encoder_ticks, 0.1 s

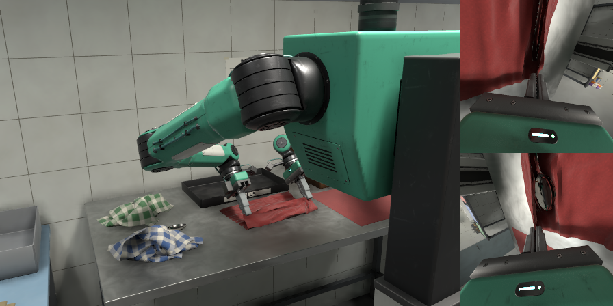R joints 69 33 -100 80 107 -95 -44, 479 -202 46, -67 0 -74, 74 1 -67, 2. L joints 64 16 -92 72 103 -96 -34, 482 46 43, -65 0 -76, -76 0 65, 3. Torso joints 781. Base. Camera -508 642 567, 85 -46 -27, -48 -87 -3
2836,2427,906,2960,3265,971,1542,2,2776,2232,1002,2869,3217,952,1666,3,781,0,0,2048

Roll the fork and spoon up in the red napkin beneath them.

2845,2421,909,2949,3264,965,1538,4,2789,2227,1000,2860,3222,948,1662,4,781,0,0,2048
